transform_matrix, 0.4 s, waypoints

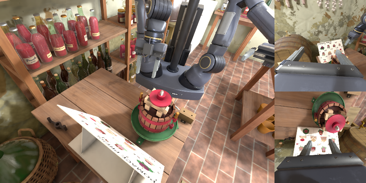R 412 -105 1094, 37 2 -93, 7 100 5, 58. L 331 278 1200, 82 -57 -7, -57 -81 -14, 110. Base. Camera 850 -16 1439, -67 -18 -72, -33 94 7
right matrix: -0.927 0.072 0.367 0.412 0.085 0.996 0.020 -0.105 -0.365 0.049 -0.930 1.094; gripper: 0.058
left matrix: -0.025 -0.572 0.820 0.331 -0.157 -0.808 -0.568 0.278 0.987 -0.143 -0.069 1.200; gripper: 0.110
base: 0.000 0.000 0.000

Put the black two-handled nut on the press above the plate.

right matrix: -0.801 0.536 0.267 0.451 0.544 0.838 -0.052 -0.239 -0.251 0.103 -0.962 1.085
left matrix: -0.025 -0.571 0.820 0.331 -0.157 -0.808 -0.568 0.278 0.987 -0.143 -0.070 1.200
